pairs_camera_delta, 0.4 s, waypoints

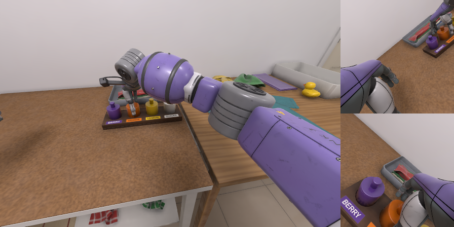R -160 -29 568, -1 80 59, -38 -55 74, 73, tips 15 3 125, 21 91 126, 4 90 125, -13 91 122. L -436 34 307, 0 80 60, 6 60 -80, 72, tips 15 -3 124, 21 -90 126, 4 -90 125, -13 -91 121. Base. Head -11 35. Camera 368, 0 -81 -58

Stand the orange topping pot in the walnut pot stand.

R: position x=+4 y=-42 z=-40 rotation rx=+0.0 ry=+0.0 rz=+0.0 grip=+1 thumb thumb_x=+0 thumb_y=+0 thumb_z=+0 index index_x=+0 index_y=+0 index_z=+0 middle middle_x=+0 middle_y=+0 middle_z=+0 ring ring_x=+0 ring_y=+0 ring_z=+0 | L: position x=+0 y=+0 z=+0 grip=+1 thumb thumb_x=+0 thumb_y=+0 thumb_z=+0 index index_x=+0 index_y=+0 index_z=+0 middle middle_x=+0 middle_y=+0 middle_z=+0 ring ring_x=+0 ring_y=+0 ring_z=+0 | base forward=+0 left=+0 turn_left=+0.0
